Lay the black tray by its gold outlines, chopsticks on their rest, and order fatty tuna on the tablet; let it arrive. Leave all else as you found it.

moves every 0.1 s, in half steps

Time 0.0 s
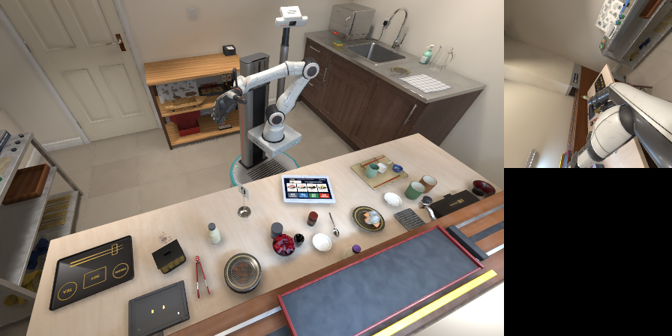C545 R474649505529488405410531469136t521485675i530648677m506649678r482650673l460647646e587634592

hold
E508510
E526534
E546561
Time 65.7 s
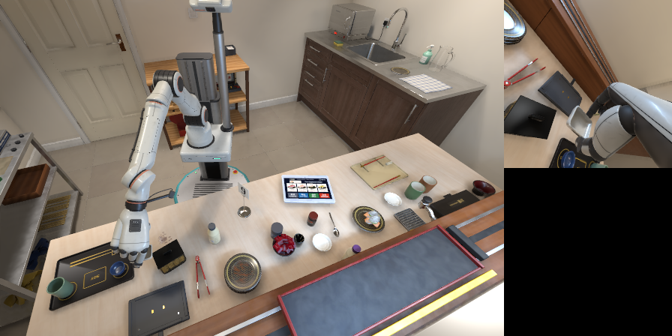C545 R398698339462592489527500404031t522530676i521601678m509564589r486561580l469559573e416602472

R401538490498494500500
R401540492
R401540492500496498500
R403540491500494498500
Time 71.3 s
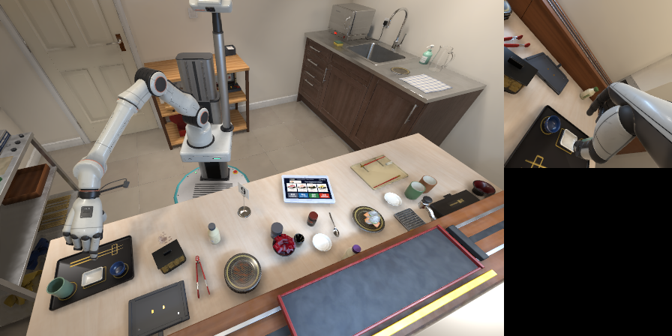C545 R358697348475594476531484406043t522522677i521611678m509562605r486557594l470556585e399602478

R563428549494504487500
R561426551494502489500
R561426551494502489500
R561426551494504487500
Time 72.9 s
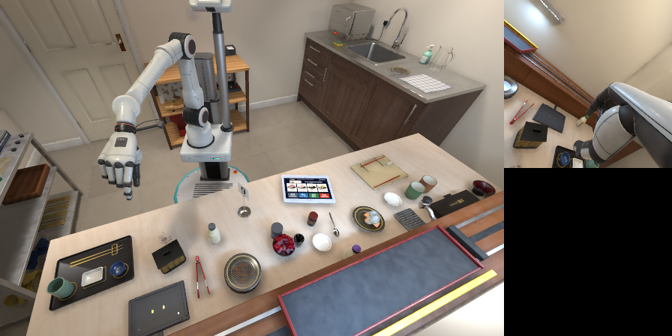C545 R397652379493592461518463409043t522522677i521611678m509562605r486557594l470556585e423583528

hold
B500502501
B500507506
B500516514
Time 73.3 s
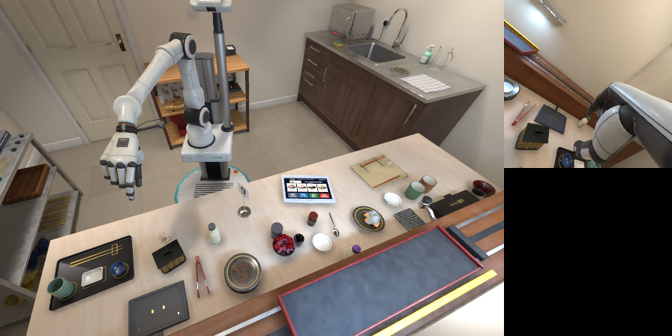C545 R399652379493592461519463409043t522522677i521611678m509562605r486557594l470556585e424583528

B500526523
B499535530
B499542536
B499549543
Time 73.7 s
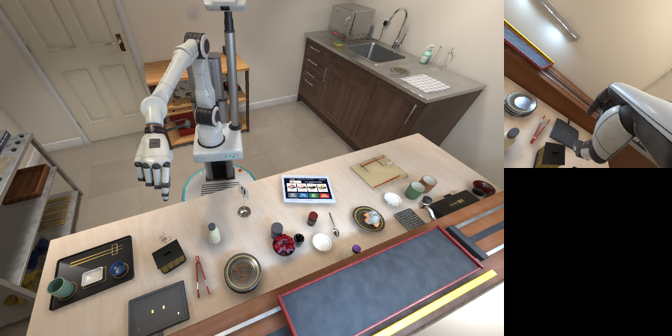C545 R427652378497592461527463411043t522522677i521611678m509562605r486557594l470556585e440583529

B498555549
R502498502 B497560553
B497565557
B497569561
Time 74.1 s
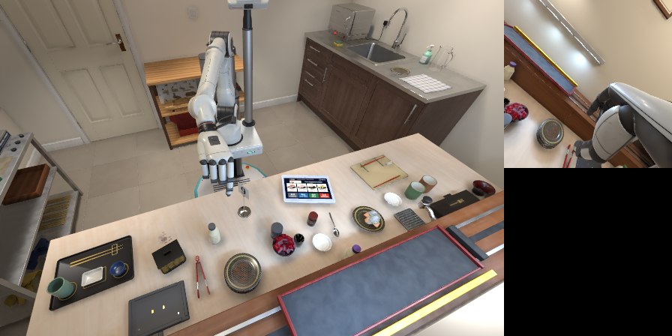C545 R485652384504592461542463417043t522522677i521611678m509562605r486557594l470556585e467583534

B497571562
B497570561
B497569561
B497566559
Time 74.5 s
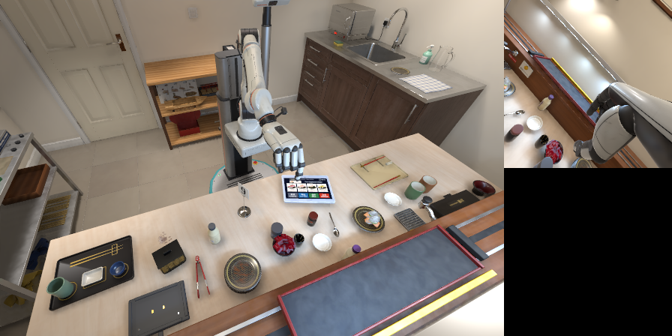C545 R544652401510592462557464426043t522522677i521611678m509562605r486557594l470556585e498583545

B497564556
B497560553
B498554548
B498548543
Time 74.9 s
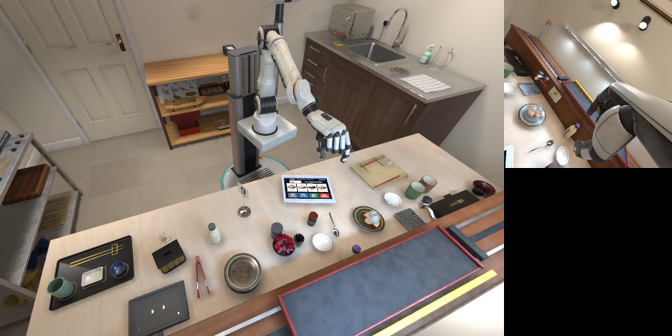C545 R584652421515592464567464435043t522522677i521611678m509562605r486557594l470556585e522583559

B499541536
B500532528
B500524521
B500515514
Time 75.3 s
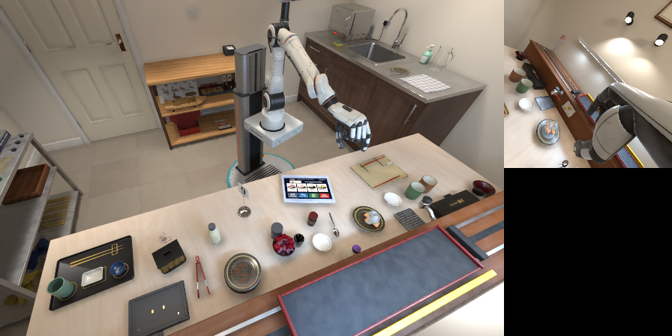C545 R611652438519592466572464442043t522522677i521611678m509562605r486557594l470556585e535583569

hold
hold
hold
hold
